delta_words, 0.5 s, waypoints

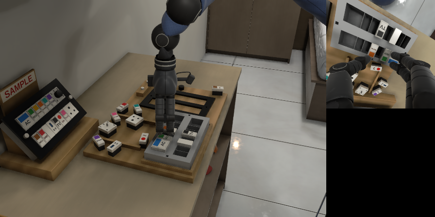R -1 586 839, -2 99 -12, 1 -12 -99, 53, tips 0 -38 177, 15 37 178, -15 37 178. Base. Camera 697, -1 54 84, 100 1 0

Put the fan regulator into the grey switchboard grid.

R left 119 away 42 tipaway 4 ccw 35 tipleft 2 open 1t500500500i500500500m500500500 B500500500
